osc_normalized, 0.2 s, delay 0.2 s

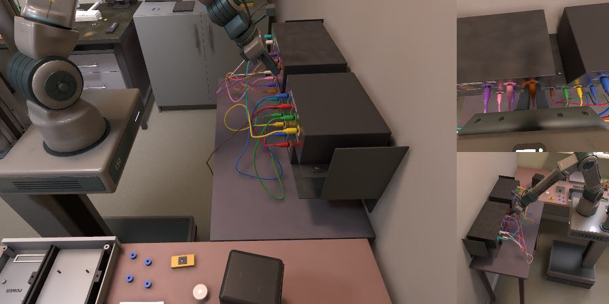R 585 210 1021, 63 0 -78, 1 -100 1, 11. Base. Camera 476 -540 1427, -4 71 -70, 100 1 -4

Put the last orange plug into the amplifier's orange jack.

[-0.011, 0.001, -0.003, -0.005, -0.004, -0.002, 0.56, 0.002, 0.000, -0.002]
